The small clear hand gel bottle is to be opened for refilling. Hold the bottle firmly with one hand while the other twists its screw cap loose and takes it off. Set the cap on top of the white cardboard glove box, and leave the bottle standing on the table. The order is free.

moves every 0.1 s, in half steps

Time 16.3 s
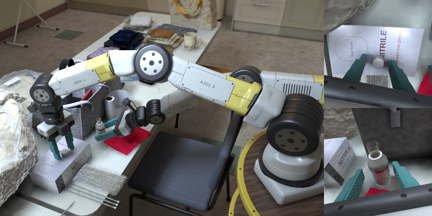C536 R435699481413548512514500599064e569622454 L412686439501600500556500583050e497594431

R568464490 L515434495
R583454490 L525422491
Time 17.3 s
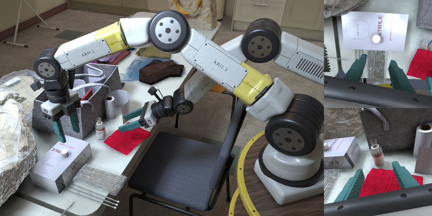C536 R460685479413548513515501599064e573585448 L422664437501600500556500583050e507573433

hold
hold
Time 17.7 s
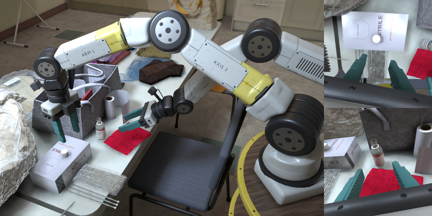C536 R460685478413548513515501599064e573585448 L422664437501600500556500583050e507573433

hold
hold
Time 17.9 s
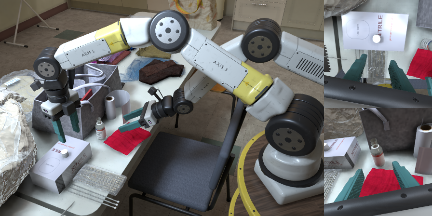C536 R460685478413548513515501599064e573585448 L422664437501600500556500583050e507573433

done
